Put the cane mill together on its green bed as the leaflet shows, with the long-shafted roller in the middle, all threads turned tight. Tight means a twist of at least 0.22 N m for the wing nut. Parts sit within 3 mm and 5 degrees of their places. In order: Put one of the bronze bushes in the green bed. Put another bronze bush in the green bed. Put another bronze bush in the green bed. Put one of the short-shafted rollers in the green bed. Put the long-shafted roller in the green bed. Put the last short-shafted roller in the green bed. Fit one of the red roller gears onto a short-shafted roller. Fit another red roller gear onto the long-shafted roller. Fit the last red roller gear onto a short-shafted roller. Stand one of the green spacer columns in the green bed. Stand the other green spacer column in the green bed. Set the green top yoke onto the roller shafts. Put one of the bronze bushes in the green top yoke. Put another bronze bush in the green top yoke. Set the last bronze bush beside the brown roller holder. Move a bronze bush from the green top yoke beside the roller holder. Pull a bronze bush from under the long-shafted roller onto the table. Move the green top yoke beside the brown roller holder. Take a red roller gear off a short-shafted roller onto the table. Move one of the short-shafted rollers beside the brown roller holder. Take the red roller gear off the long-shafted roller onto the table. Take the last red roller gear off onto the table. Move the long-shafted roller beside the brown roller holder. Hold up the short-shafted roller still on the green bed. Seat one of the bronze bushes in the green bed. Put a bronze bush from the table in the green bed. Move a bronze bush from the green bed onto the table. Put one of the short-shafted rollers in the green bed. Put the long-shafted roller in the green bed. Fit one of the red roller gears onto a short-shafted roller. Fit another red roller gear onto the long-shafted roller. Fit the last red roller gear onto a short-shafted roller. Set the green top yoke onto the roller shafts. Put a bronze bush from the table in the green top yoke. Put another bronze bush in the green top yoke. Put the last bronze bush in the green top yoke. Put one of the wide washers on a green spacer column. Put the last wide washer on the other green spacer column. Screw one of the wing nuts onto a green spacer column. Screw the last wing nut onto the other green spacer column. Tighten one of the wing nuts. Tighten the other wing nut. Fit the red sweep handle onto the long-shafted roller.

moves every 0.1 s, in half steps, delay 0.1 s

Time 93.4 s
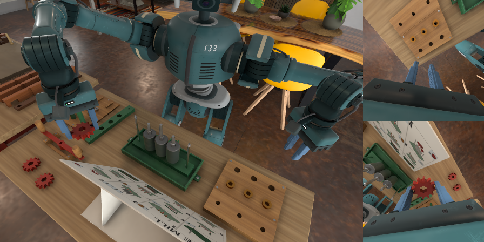C546 R437601337499600500417499444056e411550407 L580615332500600499480501598027e639584374

R563496520502488498500e514484497
R569500522500486500500
R573502521500486500500
R579508521500484498500
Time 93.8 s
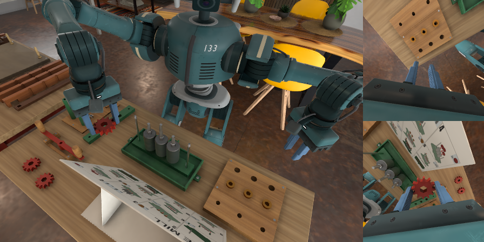C546 R451600341500600500423500436056e413547407 L580615332499600499480501598027e639584374

R581514523500484500500
R587520527500482500500
R591522527500482500500
R589526527500482498500
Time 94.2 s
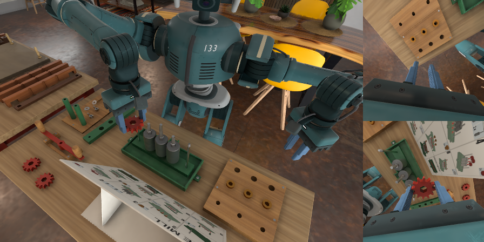C546 R469604347500600500432500427056e418545403 L580615332500600499480501598027e639584374

R583530525500482498500e537496473
R575532521500484498500e539496475
R565532520500486500500
R553530516500488500500
